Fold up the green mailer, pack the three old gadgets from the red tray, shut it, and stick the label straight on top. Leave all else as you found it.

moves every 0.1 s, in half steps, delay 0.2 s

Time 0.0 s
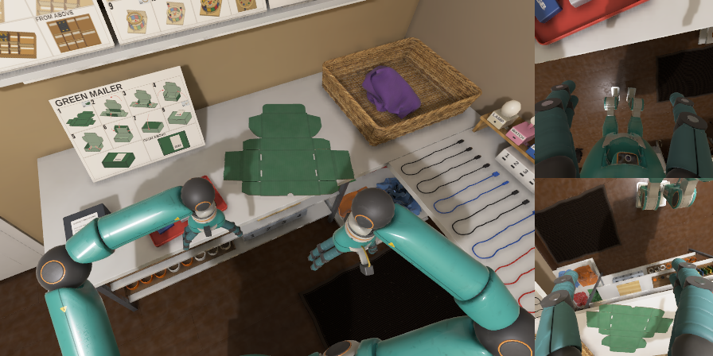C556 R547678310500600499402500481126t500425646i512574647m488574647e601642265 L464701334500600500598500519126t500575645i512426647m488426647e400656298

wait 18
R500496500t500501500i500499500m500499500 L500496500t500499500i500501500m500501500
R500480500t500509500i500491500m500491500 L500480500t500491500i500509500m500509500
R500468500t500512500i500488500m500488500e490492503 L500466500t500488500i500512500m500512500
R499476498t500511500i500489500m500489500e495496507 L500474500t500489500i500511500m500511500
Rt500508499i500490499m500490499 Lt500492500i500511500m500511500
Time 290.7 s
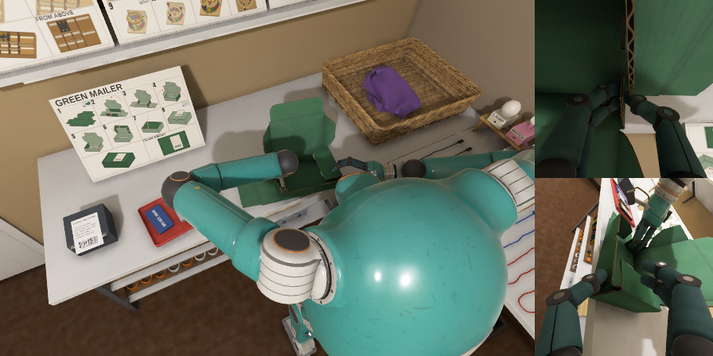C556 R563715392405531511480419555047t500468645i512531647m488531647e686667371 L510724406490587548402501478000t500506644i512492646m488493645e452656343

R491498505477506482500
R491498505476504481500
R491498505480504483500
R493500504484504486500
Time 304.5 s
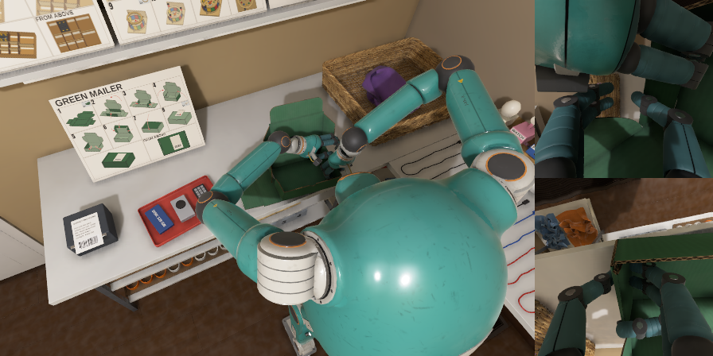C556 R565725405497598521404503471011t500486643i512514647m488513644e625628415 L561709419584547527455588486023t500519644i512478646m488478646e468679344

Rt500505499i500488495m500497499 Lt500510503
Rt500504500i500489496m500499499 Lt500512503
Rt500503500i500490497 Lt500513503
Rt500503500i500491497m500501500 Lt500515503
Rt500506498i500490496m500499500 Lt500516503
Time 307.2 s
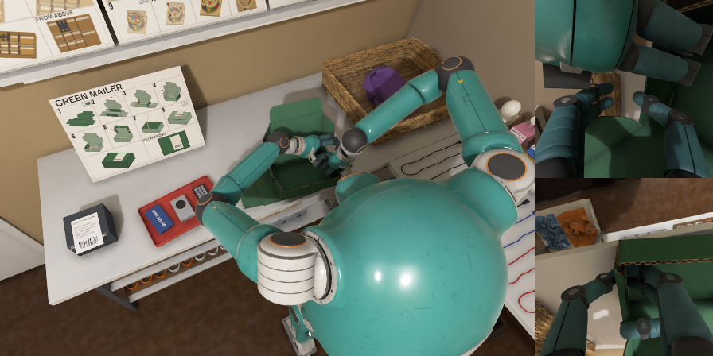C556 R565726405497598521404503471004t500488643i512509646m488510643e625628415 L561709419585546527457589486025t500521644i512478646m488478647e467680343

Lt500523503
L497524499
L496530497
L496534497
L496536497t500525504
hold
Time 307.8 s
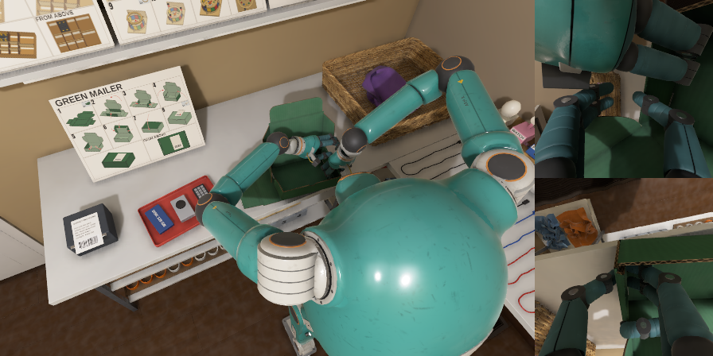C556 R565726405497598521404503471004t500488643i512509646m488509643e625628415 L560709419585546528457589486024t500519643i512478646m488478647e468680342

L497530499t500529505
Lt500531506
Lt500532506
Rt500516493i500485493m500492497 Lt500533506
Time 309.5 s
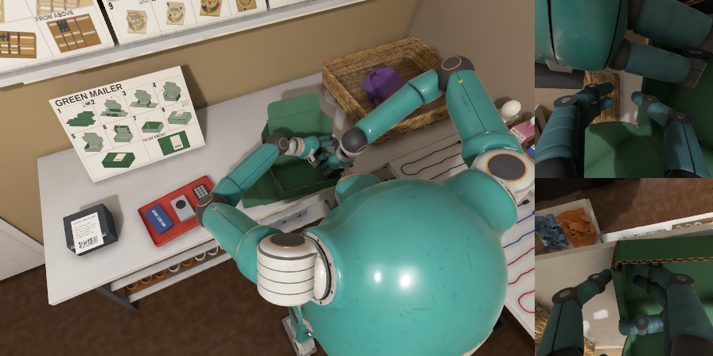C556 R565726405497598521404503471027t500477645i512522646m488521646e625628415 L560710419585545528457589486024t500519644i512478646m488478647e468680342

L497540499t500539503
hold
Lt500540503
hold
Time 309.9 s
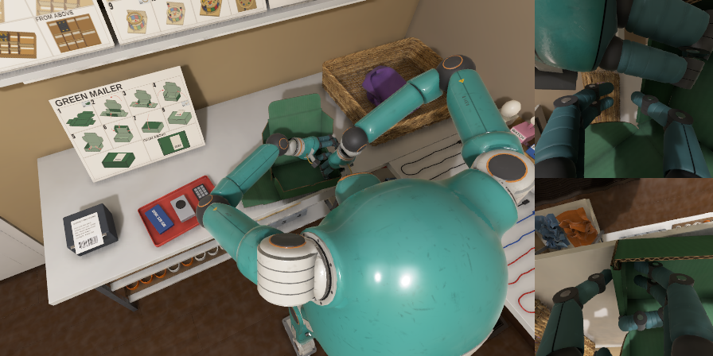C556 R565724404497598521404503471028t500477645i512522646m488522646e626627415 L560710419585545528457589487023t500518643i512478646m488478647e468681342

hold
hold
Lt500541503
hold
R500502504
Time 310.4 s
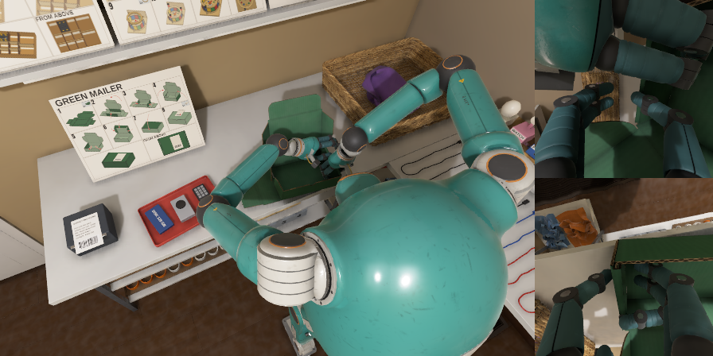C556 R565725405497598521404503471028t500477645i512522646m488522646e625627415 L560711419585545528457589487023t500518643i512478646m488478647e468681342

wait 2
L499524498t500544502i500497500m500497499
L500512500t500552499i500489500m500489500
L500506500497502504500t500559495i500481500m500481500
R499500503 L497502499t500561491i500476500m500475500
L495502498
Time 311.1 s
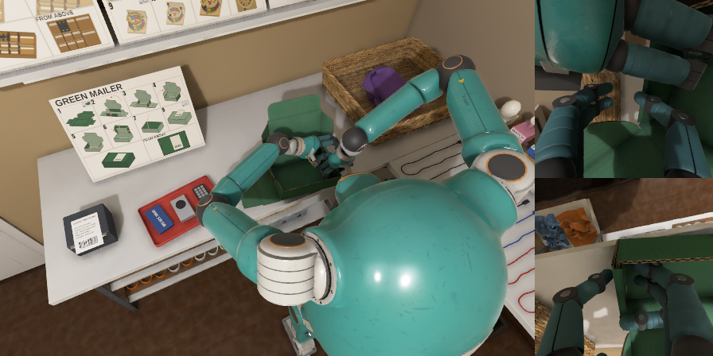C556 R565725405497598521404503471028t500477645i512522646m488522646e626628415 L561709419585545528457589486033t500526644i512475646m488475647e468680343

L484502495496502505500i500489500
L453494484494502514500
L423480472493500522500t500523494m500499500e436444486
L414464464495500521500t500480506e429436476
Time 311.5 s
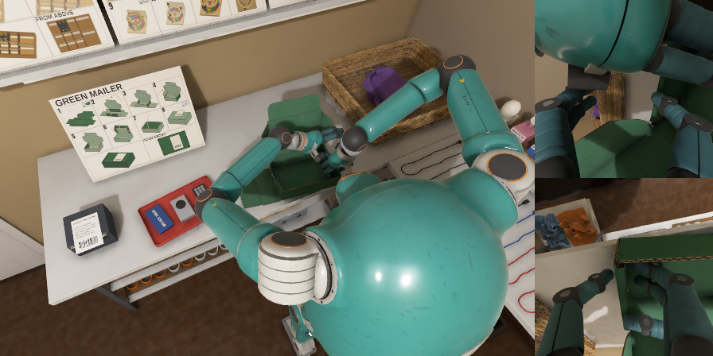C556 R565725405497598521404503471028t500477645i512522646m488522646e626627415 L561704419585546526456589487087t500556645i512452647m488452647e467677344

L411482454492500520500t500470508e435450462
L408490453493500517500t500474506e440460454
L407490456495502516500e445460450
L408494458493502517500
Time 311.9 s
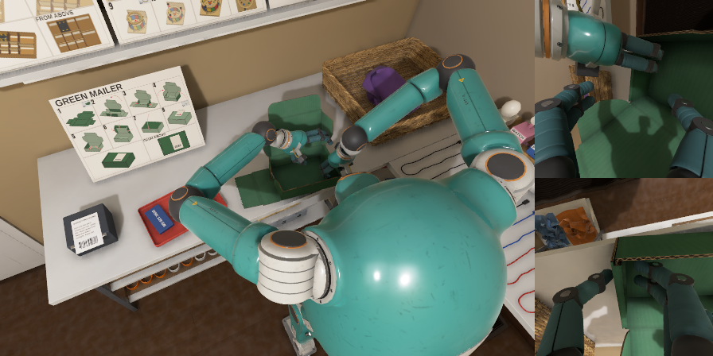C556 R565724405497598521404503471028t500477645i512522646m488522646e626627415 L543699411576560524443580482096t500564644i512451647m488451647e452666339

L407492460495502516500t500498500
L406500463494500514500
L402508467495500512500
L403514474496500509500
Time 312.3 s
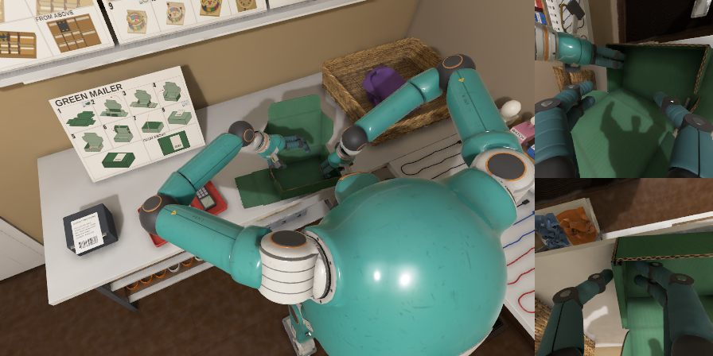C556 R565724405497598521404503471028t500477645i512522646m488522646e626627415 L523697401568570522433571480083t500551646i512451647m488451647e441657327

L404522480496500509500e479480455
L409536489496498509500e485488467
L419546497495496507500e493500477
L451536501
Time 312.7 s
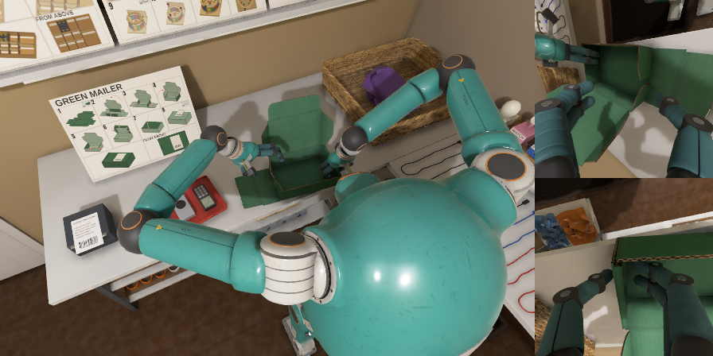C556 R565724405497598521404503471028t500477645i512522646m488522646e626627415 L501699395562576520427565478083t500551646i512451647m488451647e435652315

hold
L500504500501500502500
L502502499
hold
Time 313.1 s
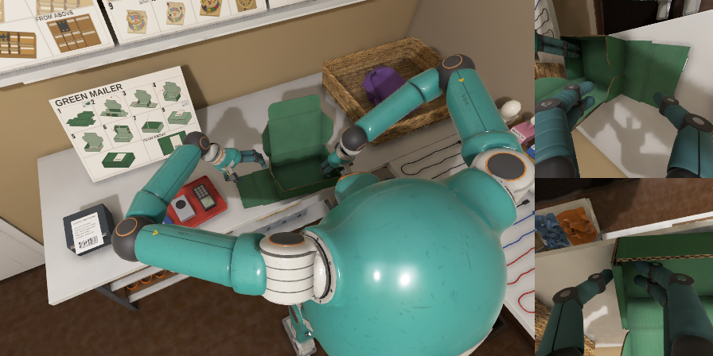C556 R564724405497598521404503471028t500477645i512522646m488522646e626627415 L489706395559578519426562475083t500551646i512451647m488451647e434652312

Rt500503500i500497500m500496500 L503504501499500498500
R503502501t500504500i500496500 L518508509503502485500
R507500501t500504500i500496500m500495500 L533514517509502473500
Rt500504500i500496500m500495500 L538520521510502468500
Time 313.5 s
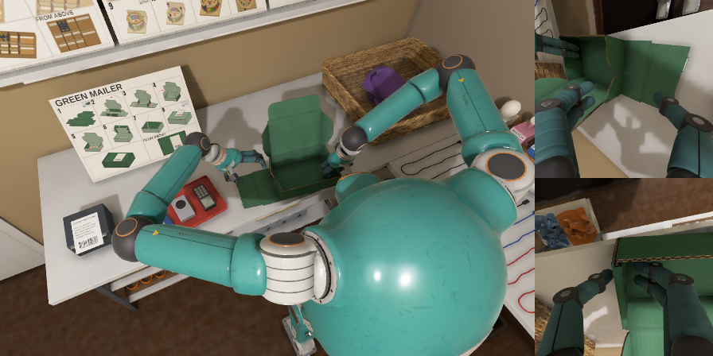C556 R565725405497598521404503471027t500477645i512521646m488521646e626627415 L490706394559578520426562475083t500551646i512451647m488451647e434652312

Rt500504500i500496500m500495500 L541520524510502468500
Rt500504500i500496500m500495500 L558522529508502471500
Rt500504500i500496500m500495500 L571524533507500478500
R501502502t500504500i500496500m500495500 L561516527504500487500
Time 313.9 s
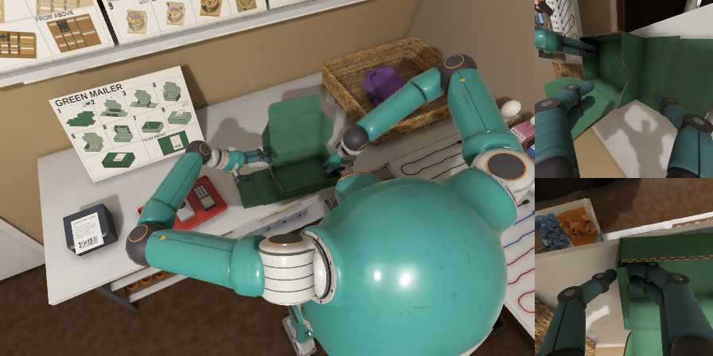C556 R565724405497598521404503471016t500483645i512516646m488515646e626627415 L498709399575562523441579482083t500551646i512451647m488451647e438664313

Rt500504500i500496500m500495500 L545506517e516510523
Rt500499500i500496500m500500499 L539500514
Rt500499500i500496500m500501499 L539500514
Rt500501500i500500499m500498500 L539502514
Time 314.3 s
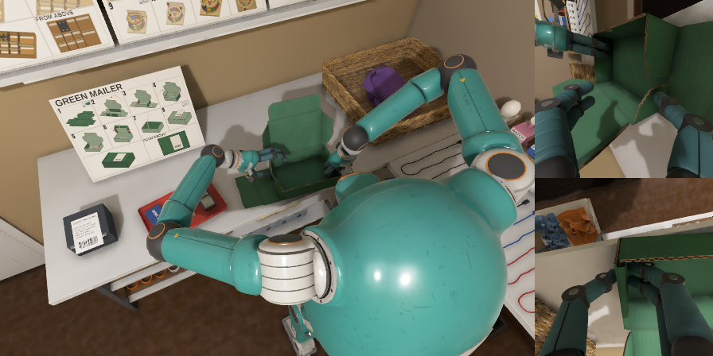C556 R565724405497598521404503471008t500486645i512512646m488511647e626627415 L511712405582552525450585485083t500551646i512451647m488451647e444672319

Rt500512495i500494497m500491497 L530500509
Rt500521490i500487494m500484493 L480496492
Rt500526486i500481491m500480490 L429492472499500503500
Rt500524487m500480490 L410486457497498511500e456460451
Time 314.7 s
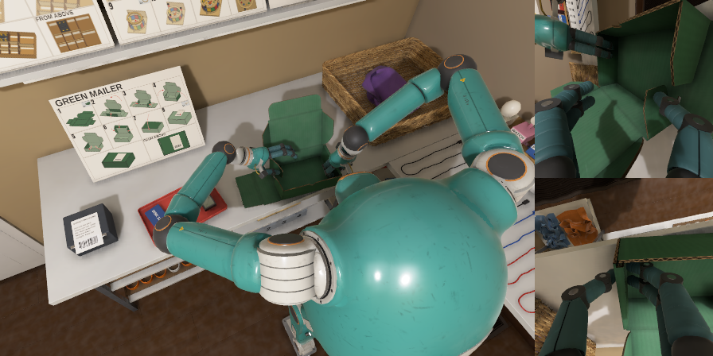C556 R566725405497598521404503471007t500487645i512510646m488510647e626627415 L518712408582552525450585484083t500551646i512451647m488451647e446672324

L416480451495500521500e454440454
L425478447491502530500
L435478448490500532500
L460486467493500522500
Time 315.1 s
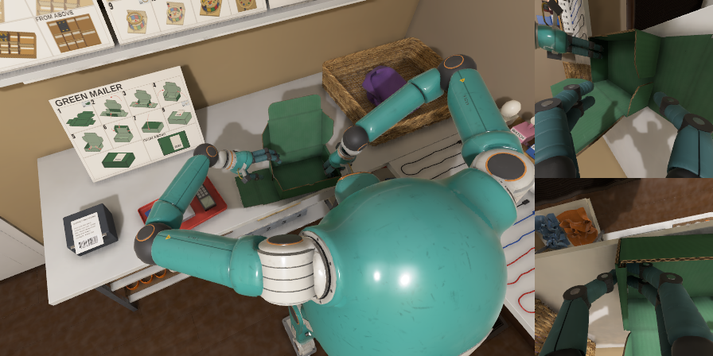C556 R565725405497598521404503471004t500489644i512509646m488509646e627627415 L502709399577560524443580482083t500551646i512451647m488451647e438664314

L487496489
hold
hold
L500500500
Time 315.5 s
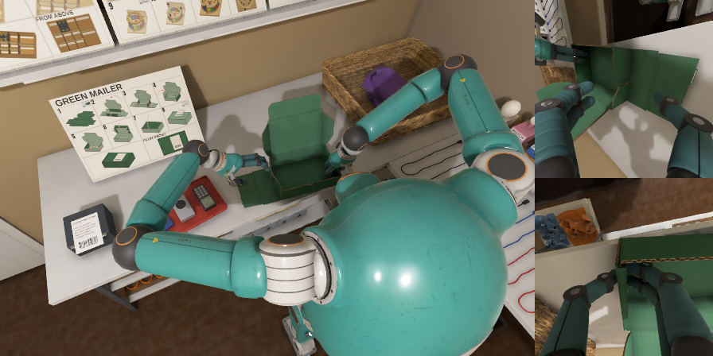C556 R565725405497598521404503471004t500489644i512509646m488509646e627627415 L493706392566572521431569479083t500551646i512451647m488451647e434655309

hold
R499500498
R500498496
hold
R500500500
